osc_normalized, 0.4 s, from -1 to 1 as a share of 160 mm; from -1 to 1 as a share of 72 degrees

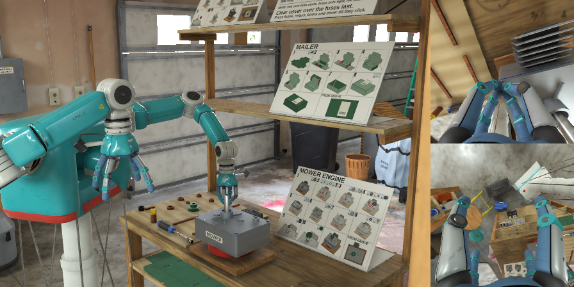R 387 -326 443, 1 1 -100, 0 100 1, 126, tips 0 -73 123, 72 0 123, 0 72 123, -72 0 123. L 425 378 158, 1 0 -100, 100 -3 1, 0, tips 0 6 121, 7 0 122, 0 -6 121, -7 0 122. Base. Camera 906 -1187 751, -31 93 -21, 95 32 -2

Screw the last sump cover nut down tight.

[0.002, 0.000, -0.001, 0.000, 0.000, 0.000, -1.00, 0.000, 0.000, 0.000, 0.000, 0.000, 0.000, 0.000, 0.000, 0.000, 0.000, 0.000, 0.000, 0.003, -0.003, 0.057, 0.000, 0.000, 0.000, 0.63, 0.000, 0.080, 0.020, 0.090, 0.000, 0.033, 0.000, -0.085, 0.030, -0.099, 0.000, 0.034, 0.000, 0.000, 0.000]
